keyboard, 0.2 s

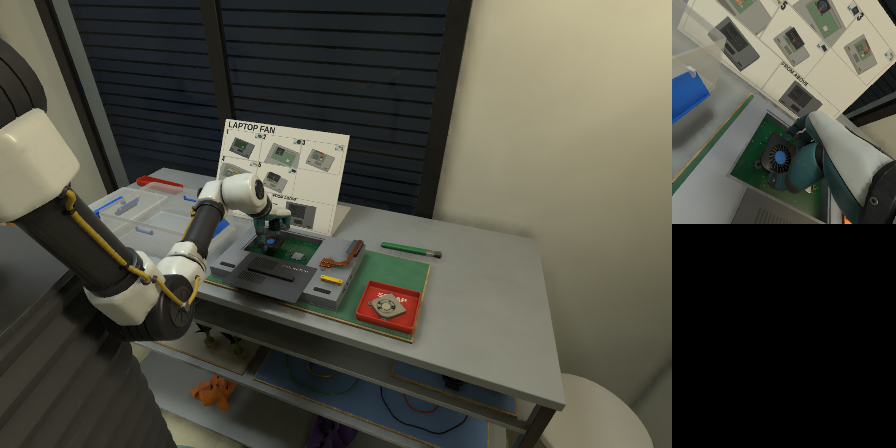R -168 549 778, 0 100 0, 35 0 94, 37, tips 14 11 125, 14 82 125, 7 45 64, -10 43 56, -22 41 52. Base. Camera 1406, 1 54 84, 100 -1 0

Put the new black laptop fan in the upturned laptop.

> a2 f5 w3 q1 j1 x15
